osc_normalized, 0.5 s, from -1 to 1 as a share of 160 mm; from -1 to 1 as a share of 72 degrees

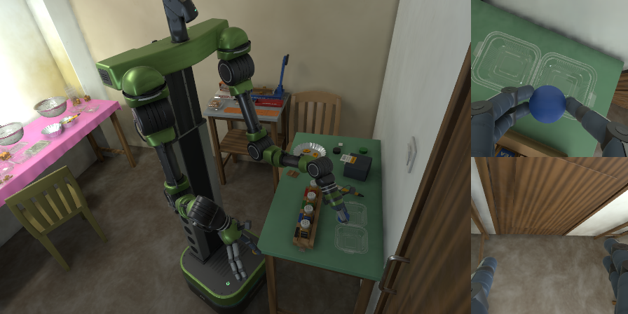R 524 -300 241, 69 -13 -72, 27 -87 41, 126, tips 0 -75 146, 12 74 147, -12 74 147. L 650 136 132, 32 25 -91, 63 -78 0, 36, tips 0 26 145, 12 -27 147, -12 -29 146. Base. Camera 919 -687 1091, -57 56 -61, 76 64 -11

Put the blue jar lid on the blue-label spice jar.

[0.000, 0.000, 0.000, 0.000, 0.000, 0.000, -1.00, 0.000, 0.000, 0.000, 0.000, 0.000, 0.000, 0.000, 0.000, 0.000, -0.639, -0.218, 0.130, 0.000, 0.000, 0.142, 0.66, 0.000, 0.000, 0.000, 0.000, 0.000, 0.000, 0.000, 0.000, 0.000, 0.000, 0.000, 0.000]
